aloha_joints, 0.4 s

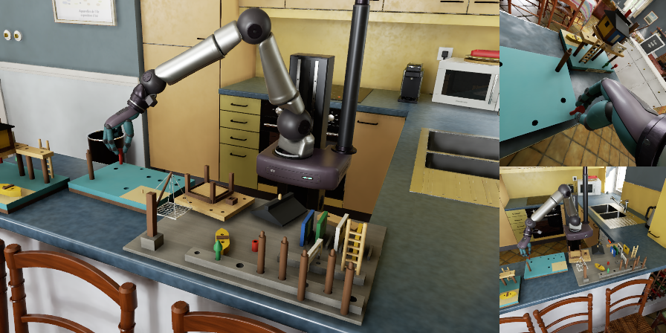R joints 35 29 -32 95 54 31 -58, 396 -456 76, 2 -3 -100, 75 -66 3, 9, tips 15 33 124, 24 57 126, 7 57 125, -10 43 56, -22 42 51. Torso joints 642. Base. Camera 1315 393 496, -85 -37 -36, -41 91 3
[0.608, 0.510, -0.551, 1.662, 0.948, 0.538, -1.006, 0.10, 0.015, 0.033, 0.124, 0.024, 0.057, 0.126, 0.007, 0.057, 0.125, -0.010, 0.043, 0.056, -0.022, 0.042, 0.051, 0.642, 0.000, 0.000, 0.000]

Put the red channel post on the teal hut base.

[0.618, 0.518, -0.538, 1.667, 0.964, 0.526, -1.023, 0.00, 0.014, 0.046, 0.120, 0.023, 0.052, 0.124, 0.006, 0.048, 0.121, -0.011, 0.043, 0.056, -0.021, 0.041, 0.052, 0.642, 0.000, 0.000, 0.000]
